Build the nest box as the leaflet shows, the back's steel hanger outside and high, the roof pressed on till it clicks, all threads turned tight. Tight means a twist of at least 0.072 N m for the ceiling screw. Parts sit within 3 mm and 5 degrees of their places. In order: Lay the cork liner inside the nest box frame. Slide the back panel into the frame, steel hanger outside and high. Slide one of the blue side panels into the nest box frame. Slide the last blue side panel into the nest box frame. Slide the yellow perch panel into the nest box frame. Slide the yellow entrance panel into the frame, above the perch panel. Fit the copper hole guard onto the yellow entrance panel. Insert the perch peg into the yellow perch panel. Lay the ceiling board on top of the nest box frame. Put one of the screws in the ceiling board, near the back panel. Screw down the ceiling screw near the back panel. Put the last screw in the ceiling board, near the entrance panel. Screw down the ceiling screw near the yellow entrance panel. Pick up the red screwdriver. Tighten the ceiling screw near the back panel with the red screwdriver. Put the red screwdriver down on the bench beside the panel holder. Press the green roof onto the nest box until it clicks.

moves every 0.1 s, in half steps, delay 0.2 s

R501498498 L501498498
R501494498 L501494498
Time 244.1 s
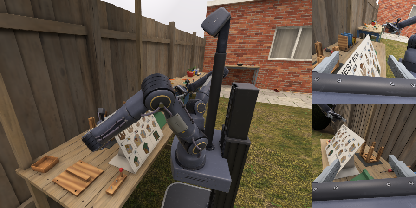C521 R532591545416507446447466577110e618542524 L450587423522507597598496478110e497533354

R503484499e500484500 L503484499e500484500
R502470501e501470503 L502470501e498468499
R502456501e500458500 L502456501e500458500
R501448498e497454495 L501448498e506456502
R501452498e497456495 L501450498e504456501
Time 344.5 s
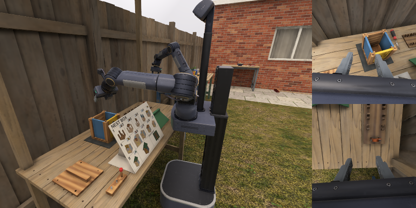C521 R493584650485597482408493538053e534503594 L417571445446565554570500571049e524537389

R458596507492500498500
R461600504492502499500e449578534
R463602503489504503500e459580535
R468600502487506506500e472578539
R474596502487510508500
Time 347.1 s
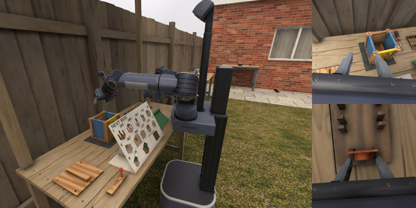C521 R471655651481591464412500547053e512554616 L417573444444565551567500574049e525536389

hold
R503498499500500500460
R503498499500500500490
R502498501500500500490
R502498501500500500490
hold
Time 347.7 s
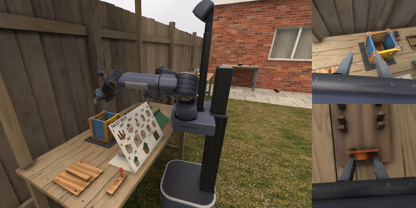C521 R471654651481591464412500547039e512554616 L417573444444565551567500574049e525536389

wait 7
R504476499
R504454499
R502434501e500460487
R502424501
R502414501
R503414499
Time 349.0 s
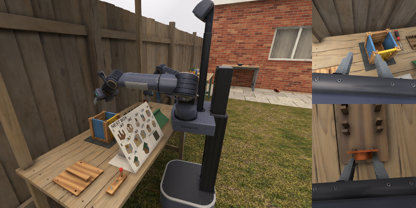C521 R471646651481592464412500547039e513548614 L417573444444565551567500574049e525536389

R503430499
R502448501
R502472501
hold
hold
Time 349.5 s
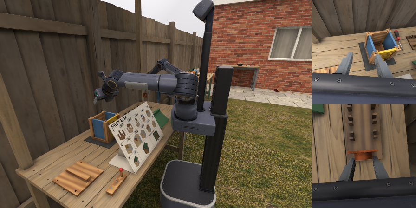C521 R471626651481592464412500547039e515536611 L417573444444565551567500574049e525536389

hold
hold
B500502500
B500509500
B500518500
B501528500
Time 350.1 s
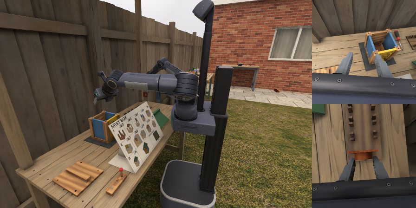C521 R471626651481592464412500547039e515535611 L417573443444565551567500574049e525536389

B501537500
B501544500
B501551499
B501558499
B502562500
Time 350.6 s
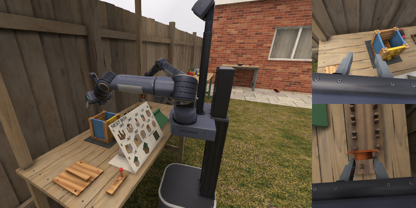C521 R466626635481591464412500547039e510535595 L412573428444565551567500574049e520536373

B502565500
B502567499
B501568499
R503496499499500502500 B501567500
B502566500
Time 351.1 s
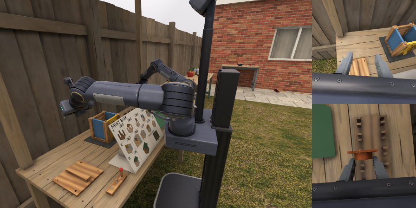C521 R455626603481592464412501547039e499535562 L401573395444565552567500574049e508536341

B502559500
B501555499
B501550499
B501544500
B501535500
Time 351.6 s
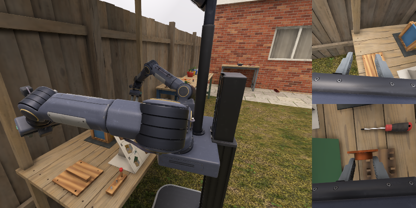C521 R444625570481591464412500547039e489535530 L389573363444565552567499574049e497536308

B501526500
B500517500
hold
hold
hold
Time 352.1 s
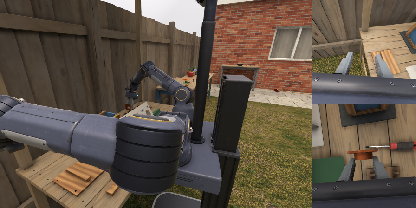C521 R439625553481591464412500548039e483535513 L384573346444565552567499574049e492536291

hold
hold
hold
hold
hold
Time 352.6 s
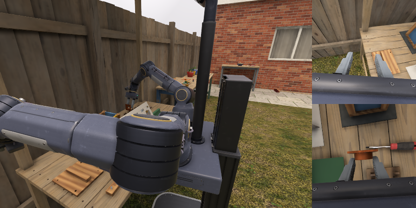C521 R439625553481591464412500548039e483535513 L384573346444565552567500574049e492536291

R501474498500508500500
R499448496500518500500
R499422489500526500500
R497412482500532500500
R497404472500534500500
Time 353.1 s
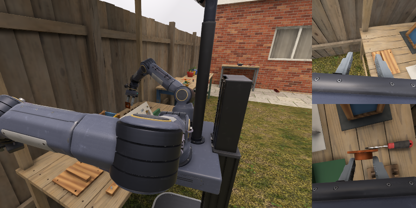C521 R439618552478591466417500555039e484531511 L384573346444565552567500574049e492536291

R494408460498536499500
R491414449498536499500
R491422438500536500500e531432426
R492434428500536500500e534438421
R491446419500536500500e538444422
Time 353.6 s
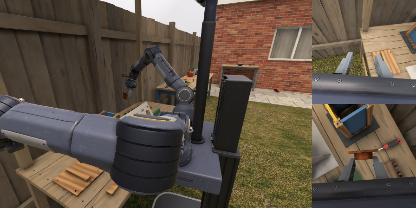C521 R437594542468591475440500580039e492510497 L384573346444565552567500574049e492536291

R491460413500536500500e540452423
R490474408497534501500e536460423
R489490404498534499500e529470423
R489502404500536500500e522480419
R490518408500536500500
